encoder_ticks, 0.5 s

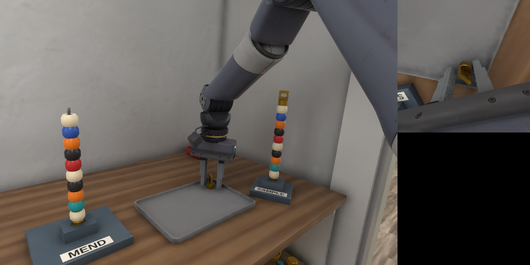R joints 13 55 67 0 58 40, 598 -119 22, 0 0 -100, 79 61 0, 33. Torso joints 440. Base. Camera 104 268 314, 80 -55 -24, -56 -83 4
2191,2671,2814,2050,2704,2501,33,440,0,0,2048

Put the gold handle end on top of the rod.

2191,2671,2814,2049,2704,2485,0,441,0,0,2048
